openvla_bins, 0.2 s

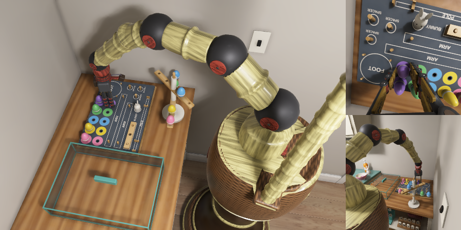R -308 -72 1478, -1 55 84, 9 83 -55, 41. Base. Camera 1236, 1 -56 -83

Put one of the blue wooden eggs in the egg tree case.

128 121 119 128 128 128 79 128 128 128
